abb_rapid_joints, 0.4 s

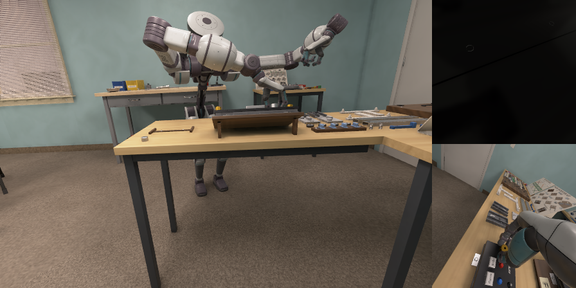R joints 142 19 -114 102 -101 33 -148, 715 182 811, 2 4 -100, 49 87 5, 15, tips 21 38 153, 34 71 155, 9 75 155. L joints 129 86 -71 93 131 -114 -86, 521 570 1018, -1 0 -100, 33 94 0, 4, tips 25 -41 134, 26 -75 135, 9 -54 93. Torso joints 265. Base. Camera 1579 -406 969, -91 28 -31, 31 95 -5
T_ROB_R: MoveAbsJ [141.8,19.2,-113.5,102.5,-101.0,32.9,-147.6], vmax, fine, tool0;
T_ROB_R: g_MoveTo 14.8;
T_ROB_R: Set_thumb [21.2,38.0,153.4];
T_ROB_R: Set_index [34.3,71.1,155.2];
T_ROB_R: Set_middle [9.1,75.3,154.5];
T_ROB_L: MoveAbsJ [128.8,86.3,-71.4,93.2,131.2,-113.7,-86.3], vmax, fine, tool0;
T_ROB_L: g_MoveTo 3.6;
T_ROB_L: Set_thumb [24.7,-40.7,133.7];
T_ROB_L: Set_index [26.5,-75.5,135.4];
T_ROB_L: Set_middle [8.7,-53.9,92.6];
Set_torso [264.7];
Set_base [0.0,0.0,0.0];

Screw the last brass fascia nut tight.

T_ROB_R: MoveAbsJ [140.5,19.5,-111.9,103.9,-108.3,36.8,-137.5], vmax, fine, tool0;
T_ROB_R: g_MoveTo 0.0;
T_ROB_R: Set_thumb [24.2,68.9,142.8];
T_ROB_R: Set_index [30.8,56.8,149.2];
T_ROB_R: Set_middle [7.6,61.9,148.6];
T_ROB_L: MoveAbsJ [128.8,86.3,-71.6,93.2,131.1,-113.6,-86.4], vmax, fine, tool0;
T_ROB_L: Set_thumb [24.6,-40.5,133.7];
T_ROB_L: Set_index [26.1,-75.5,135.4];
T_ROB_L: Set_middle [8.6,-54.5,92.4];
Set_torso [265.7];
Set_base [-0.1,0.0,0.0];
